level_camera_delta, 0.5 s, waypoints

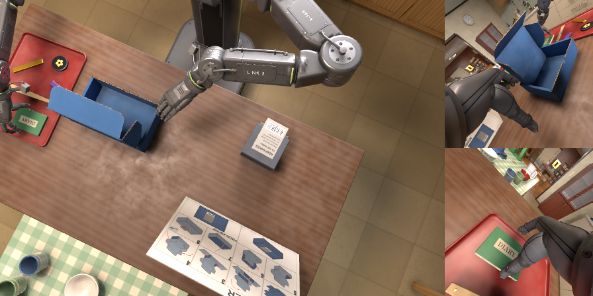R -659 992 227, 0 100 0, -36 0 -93, 80, tips 13 -8 104, 20 83 106, 6 87 106, -8 33 55, -18 33 50. L -136 871 244, -18 98 -11, 84 21 51, 81, tips 13 11 103, 18 -88 104, 4 -89 105, -10 -90 102, -24 -87 86. Base. Camera 1047, 1 99 13, 100 -1 0

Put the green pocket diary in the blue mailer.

R501542501t500500501i500503498m500500500r500500500l500500500 L500500500t500500500i501499499m500501500r500500500l500499499 B500500500
